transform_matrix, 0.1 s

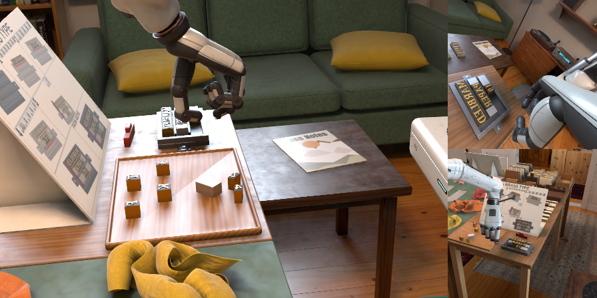R 571 -78 57, 6 3 -100, -87 -49 -7, 10, tips 24 44 155, 25 89 157, 9 62 104, -14 57 93, -30 56 84. Camera 503 997 474, 4 -91 -40, -100 -2 -5
matrix: 0.492 -0.868 0.063 0.571 -0.870 -0.492 0.025 -0.078 0.009 -0.068 -0.998 0.057; gripper: 0.010; thumb: 0.024 0.044 0.155; index: 0.025 0.089 0.157; middle: 0.009 0.062 0.104; ring: -0.014 0.057 0.093; little: -0.030 0.056 0.084

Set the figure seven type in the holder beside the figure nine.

matrix: 0.616 -0.787 0.030 0.556 -0.788 -0.615 0.020 -0.031 0.003 -0.036 -0.999 0.058; thumb: 0.024 0.044 0.154; index: 0.025 0.090 0.157; middle: 0.008 0.062 0.105; little: -0.030 0.055 0.084
